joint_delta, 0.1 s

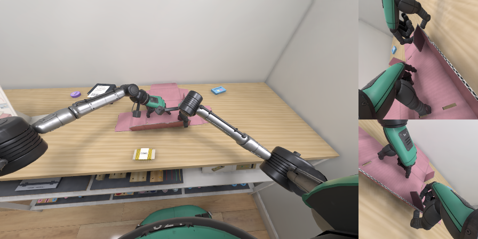R joints 38 27 -46 112 12 -94 47, 494 -97 52, 0 -10 -99, 100 -2 0, 19, tips 16 21 106, 17 67 107, 6 44 72, -10 40 64, -21 39 57. L joints 75 26 -84 69 96 -47 -57, 588 25 13, 24 3 -97, -8 100 1, 71, tips 16 11 122, 15 -106 124, 6 -44 74, -10 -40 66, -21 -39 60. Torso joints 283. Base. Head -8 43. Camera 114 -12 487, 66 -11 -74, -14 -99 1

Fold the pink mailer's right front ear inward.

R502492495495496498502496t501503500i501496499m500500497r500500498l501500498 L495484489474494492492485t500497501i505514504m500500500r500500500l500500500 B500500500 E500500
